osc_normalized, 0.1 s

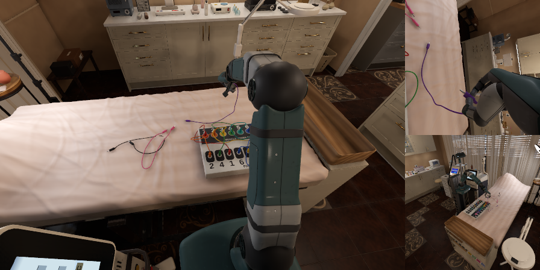R 727 -138 280, 21 -48 -85, 91 41 0, 0, tips 21 34 107, 19 53 109, 7 45 63. Base. Head -12 49. Camera 16 156 798, 64 -14 -75, -21 -98 0

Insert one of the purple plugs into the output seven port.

[-0.028, -0.113, -0.084, -0.038, -0.024, -0.019, 1.00, 0.000, 0.000, 0.000, 0.000, 0.000, 0.000, 0.000, 0.000, 0.000, 0.000, 0.000, 0.000, 0.000, 0.000]
